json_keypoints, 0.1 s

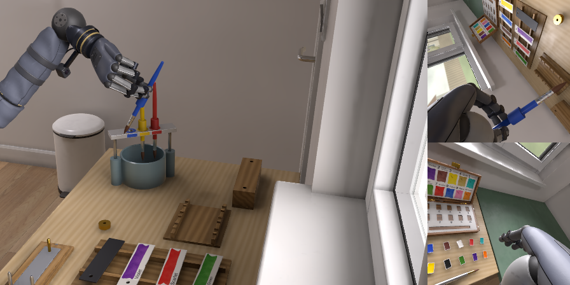R 437 61 1019, 0 0 -100, 100 0 0, 96, tips 15 -12 123, 21 106 124, 4 106 125, -13 107 122, -28 104 102. L 107 635 1027, 43 80 -43, -84 52 14, 6, tips 15 -36 124, 23 -56 125, 7 -57 125, -10 -43 56, -22 -42 51. Base. Camera 1062 119 1411, -73 54 -42, 58 82 4
{"right": {"points": [436.9, 61.1, 1139.1, 378.8, 61.0, 1019.2, 494.8, 61.0, 1019.1], "thumb": [14.9, -12.0, 123.1], "index": [21.1, 105.6, 124.2], "middle": [3.9, 106.3, 125.3], "ring": [-12.5, 106.7, 121.6], "little": [-28.2, 104.4, 102.2]}, "left": {"points": [56.0, 539.9, 1078.5, 96.3, 642.0, 1028.5, 117.8, 628.6, 1025.0], "thumb": [14.9, -35.8, 124.2], "index": [23.3, -56.3, 125.2], "middle": [6.6, -56.5, 125.2], "ring": [-10.1, -43.2, 55.9], "little": [-21.9, -41.8, 50.6]}, "base": [0.0, 0.0, 0.000]}

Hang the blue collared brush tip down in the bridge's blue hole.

{"right": {"points": [437.0, 61.3, 1139.0, 379.0, 61.2, 1019.1, 495.0, 61.2, 1019.0]}, "left": {"points": [6.1, 530.8, 1068.0, 56.3, 636.7, 1040.5, 73.4, 626.4, 1039.2], "thumb": [16.8, -48.3, 120.3], "index": [22.1, -49.6, 122.7], "middle": [6.1, -50.9, 122.5], "ring": [-10.3, -43.5, 55.7], "little": [-21.4, -41.4, 51.2]}, "base": [0.2, 0.0, 0.000]}
